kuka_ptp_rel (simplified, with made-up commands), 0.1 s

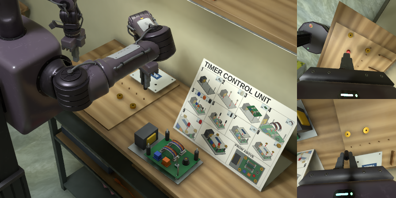R joints 94 12 -113 73 -69 10 -17, 545 -53 119, 1 0 -100, 20 98 0, 15. L joints 109 50 -127 108 -65 5 -108, 454 252 137, 0 -1 -100, 96 29 0, 0. Torso joints 762. Base. Camera -508 -1026 1307, 55 50 -66, 67 -74 0

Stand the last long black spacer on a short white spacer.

R: PTP_REL {A1 1.75, A2 4.27, A3 0.29, A4 5.59, A5 -0.68, A6 -0.53, A7 0.90}
R: GRIP(0.0)
L: PTP_REL {A1 0.50, A2 0.16, A3 0.14, A4 0.21, A5 -0.44, A6 0.35, A7 0.03}
L: GRIP(0.1)
SET_torso({t1 -3.9})
